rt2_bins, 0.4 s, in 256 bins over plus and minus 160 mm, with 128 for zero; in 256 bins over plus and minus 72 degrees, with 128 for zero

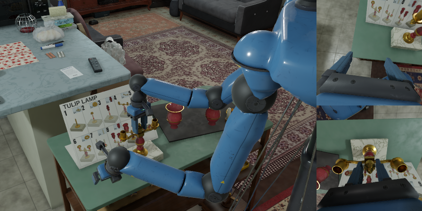R 589 45 901, 0 0 -100, 25 97 0, 38. L 533 327 879, 51 -27 -82, -45 -89 2, 94. Base. Camera -124 999 1783, 46 -71 -54, -84 -55 0

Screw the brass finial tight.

0 128 128 128 127 128 213 152 128 128 128 128 128 128 0 128 128 128
